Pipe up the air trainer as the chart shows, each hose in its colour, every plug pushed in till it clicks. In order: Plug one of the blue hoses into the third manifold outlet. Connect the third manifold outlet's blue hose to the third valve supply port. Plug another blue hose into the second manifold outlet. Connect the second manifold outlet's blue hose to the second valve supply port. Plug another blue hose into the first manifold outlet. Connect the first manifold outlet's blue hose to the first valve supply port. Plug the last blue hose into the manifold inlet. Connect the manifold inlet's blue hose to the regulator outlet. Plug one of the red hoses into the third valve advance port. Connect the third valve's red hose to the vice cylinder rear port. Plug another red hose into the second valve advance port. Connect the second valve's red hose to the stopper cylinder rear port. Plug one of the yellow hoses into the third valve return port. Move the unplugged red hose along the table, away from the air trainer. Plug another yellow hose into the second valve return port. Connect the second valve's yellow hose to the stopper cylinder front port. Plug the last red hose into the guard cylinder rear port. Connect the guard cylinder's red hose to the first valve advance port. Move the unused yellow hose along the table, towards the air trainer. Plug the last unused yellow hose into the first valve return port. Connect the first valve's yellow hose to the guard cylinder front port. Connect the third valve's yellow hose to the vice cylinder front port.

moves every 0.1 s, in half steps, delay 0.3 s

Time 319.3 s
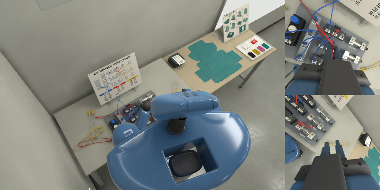C558 R585832463453574548510450586022e601843377 L509855443466587536564493576012e504841355

L502546500
L500532498
L500520498
L500510500
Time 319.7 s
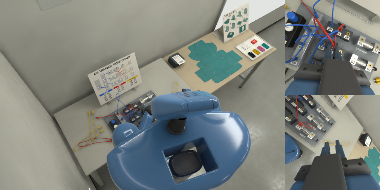C558 R585832463453574548510450586022e601843377 L510870443458584535564500577012e503842352

hold
hold
hold
hold
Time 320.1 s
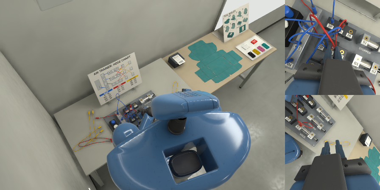C558 R585832463453574548510450586022e601843377 L510875443458584535564500577012e503842351

hold
L500500500
L500504500502500502500
L502510502503500504500
